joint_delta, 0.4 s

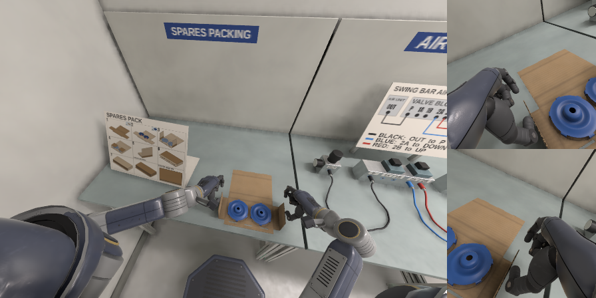R joints 53 -16 -20 121 38 -80 -32, 378 -191 67, 11 38 -92, 98 10 16, 30, tips 20 15 107, 16 78 107, 6 44 74, -10 41 66, -21 39 60. L joints 77 51 -128 122 5 -45 73, 383 71 67, 9 -39 -92, -98 14 -16, 30, tips 20 -16 107, 16 -77 108, 6 -44 75, -10 -40 66, -22 -39 60. Torso joints 647. Base. Camera 109 14 657, 66 11 -74, 16 -99 0

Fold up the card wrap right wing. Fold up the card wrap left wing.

R546499529402598504487499t496499499i500500500m500500500r500500499l500500500 L614472423424480676548501t495500500i500500499m500500500l501500500 B500500500
